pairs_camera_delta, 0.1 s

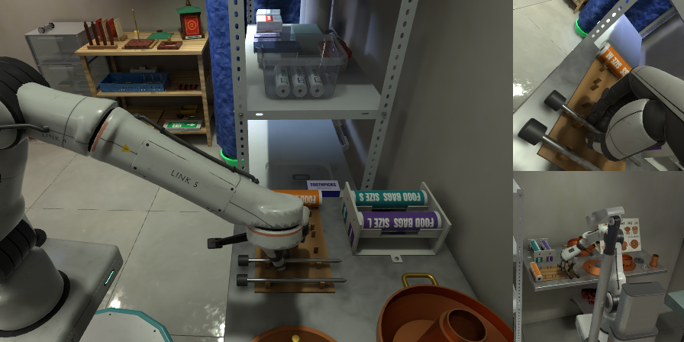R 55 203 778, 18 79 58, 1 -59 81, 12, tips 22 50 177, 34 83 178, 9 83 178, -14 57 94, -30 55 85. Base. Camera 653, -1 -81 -59

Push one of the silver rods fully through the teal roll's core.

position x=+0 y=+0 z=+0 grip=-12 thumb thumb_x=+0 thumb_y=+5 thumb_z=+0 index index_x=+0 index_y=-6 index_z=+0 middle middle_x=+0 middle_y=-5 middle_z=+0 ring ring_x=+0 ring_y=+0 ring_z=+0 little little_x=+0 little_y=+0 little_z=+0 | base forward=+0 left=+0 turn_left=+0.0
